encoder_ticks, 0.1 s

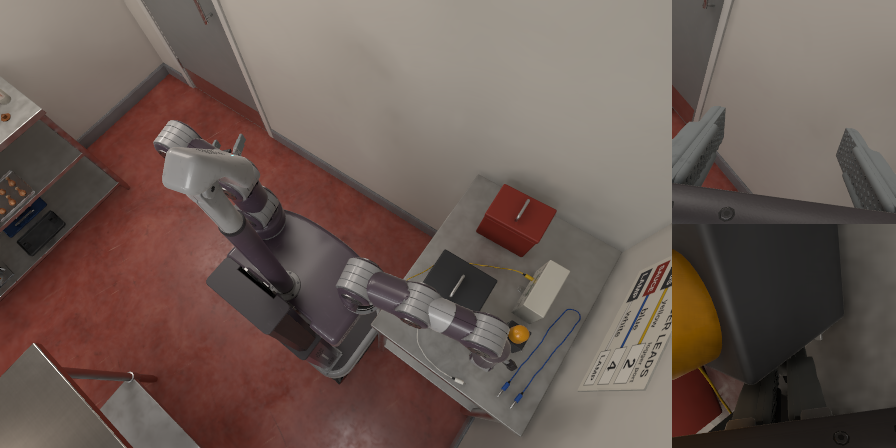R joints 79 80 -4 98 -83 -39 -84, 279 -567 45, 65 -3 -76, -76 0 -65, 12. L joints 102 2 49 128 -71 -75 -161, 203 490 355, 83 50 -25, 56 -78 28, 94. Torso joints 865. Base. Camera -132 -384 1451, 26 32 -91, 61 -78 -10
2942,2957,2003,3168,1109,1602,1098,12,3211,2066,2601,3505,1237,1199,212,94,865,0,0,2048

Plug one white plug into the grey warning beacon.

2942,2963,1999,3155,1102,1604,1110,0,3211,2064,2601,3507,1238,1198,211,94,865,0,0,2048
